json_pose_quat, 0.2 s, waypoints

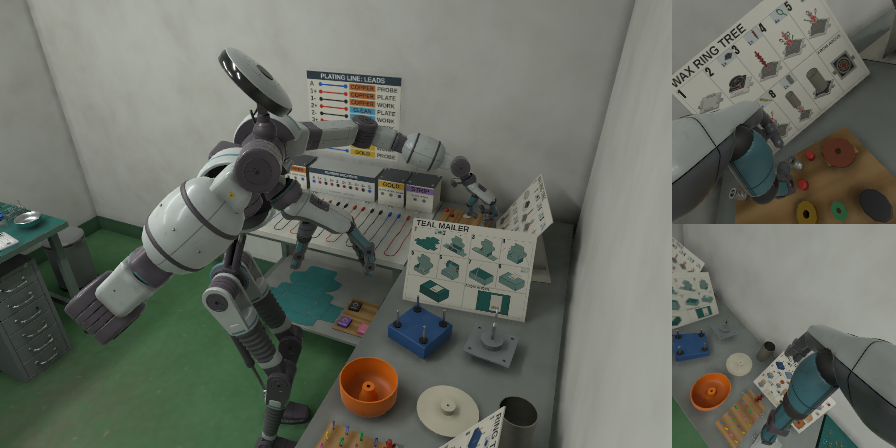R 347 -579 574, 1 0 -100, 100 0 1, 119, tips 21 -14 152, 30 130 154, 6 130 155. L 860 489 78, 0 0 -100, -94 34 -1, 14, tips 24 -34 133, 26 -82 135, 9 -54 92. Base. Camera 460 -1360 1127, -11 86 -51, 99 11 -3
{"right": {"position": [0.347, -0.579, 0.574], "rotation": [0.001, 0.707, 0.707, 0.003], "gripper": 0.119, "thumb": [0.021, -0.014, 0.152], "index": [0.030, 0.130, 0.154], "middle": [0.006, 0.130, 0.155]}, "left": {"position": [0.860, 0.489, 0.078], "rotation": [0.002, -0.573, 0.820, -0.002], "gripper": 0.014, "thumb": [0.024, -0.034, 0.133], "index": [0.026, -0.082, 0.135], "middle": [0.009, -0.054, 0.092]}, "base": [0.000, 0.000, 0.000]}

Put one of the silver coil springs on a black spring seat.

{"right": {"position": [0.348, -0.579, 0.574]}, "left": {"position": [0.866, 0.487, 0.064]}}
